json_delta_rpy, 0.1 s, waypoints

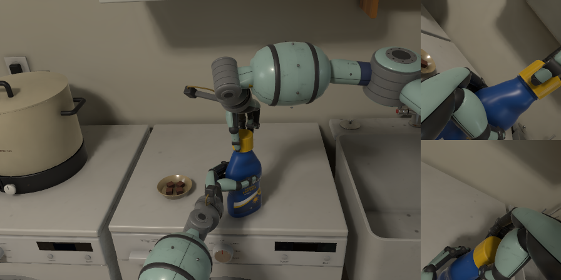R 629 -173 212, -2 -1 -100, 45 -89 0, 41, tips 14 18 124, 24 73 125, 7 75 125, -10 43 56. L 628 -176 117, -14 -99 -7, -99 14 0, 49, tips 15 -14 125, 21 -77 125, 4 -78 125, -13 -77 122. Camera 37 367 687, 69 -52 -51, -63 -77 -7

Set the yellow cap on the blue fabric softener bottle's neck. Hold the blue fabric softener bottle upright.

{"right": {"position": {"x": -0.5, "y": -2.4, "z": -1.3}, "rotation": {"roll": -0.5, "pitch": -0.1, "yaw": -41.2}, "grip": 0.28, "thumb": {"thumb_x": 4.1, "thumb_y": 33.6, "thumb_z": -10.0}, "index": {"index_x": -2.1, "index_y": -15.8, "index_z": -3.8}, "middle": {"middle_x": -0.8, "middle_y": -17.9, "middle_z": -6.0}, "ring": {"ring_x": 0.0, "ring_y": 0.0, "ring_z": -0.1}}, "left": {"position": {"x": 0.5, "y": 0.4, "z": -0.5}, "rotation": {"roll": 0.5, "pitch": -0.1, "yaw": 0.0}, "grip": 0.36, "thumb": {"thumb_x": 2.8, "thumb_y": -34.6, "thumb_z": -8.7}, "index": {"index_x": -1.1, "index_y": 20.6, "index_z": -4.2}, "middle": {"middle_x": -0.1, "middle_y": 10.6, "middle_z": -2.4}, "ring": {"ring_x": 0.2, "ring_y": 5.0, "ring_z": -0.8}}}
